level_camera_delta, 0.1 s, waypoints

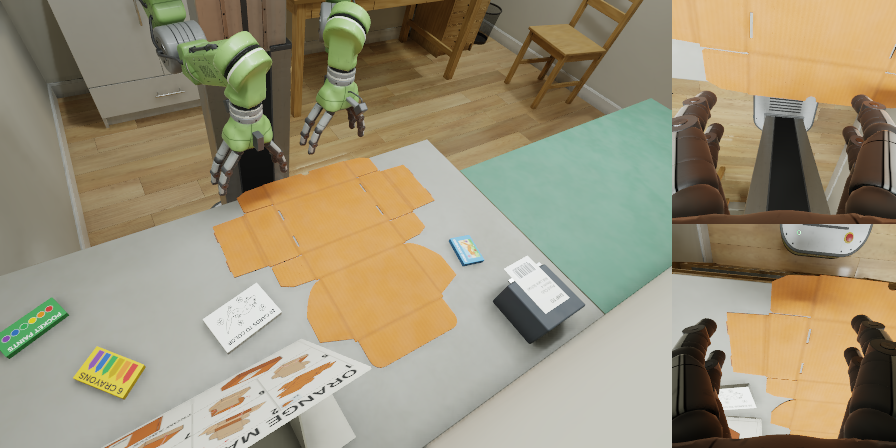R -123 586 584, -2 100 -2, 81 3 59, 126, tips 18 -73 147, 18 73 147, -18 73 147, -18 -73 147. L 57 578 725, 0 100 -3, -82 -2 -57, 126, tips 18 73 147, 18 -73 147, -18 -73 147, -18 73 147. Base. Camera 1554, 9 78 61, 99 -11 0

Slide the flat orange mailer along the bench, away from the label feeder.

R522527437499430521479t500513500i500486500m500486500r500514500 L584525467492443502478t500486500i500514500m500514500r500486500 B500499500
